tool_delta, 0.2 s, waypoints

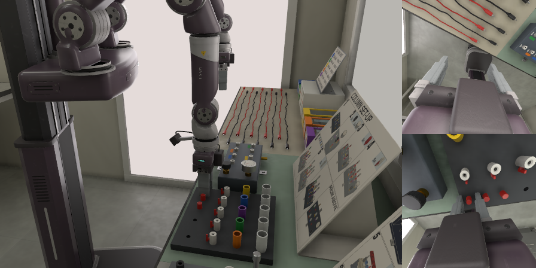R 10 488 791, 0 100 0, -22 0 -97, 29. L 75 314 1265, 0 100 0, 6 0 -100, 94. Base. Camera 1297, 0 38 92, 100 1 0

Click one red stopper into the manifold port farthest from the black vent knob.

R500500500500500500500 L500500500500500500500 B500500500
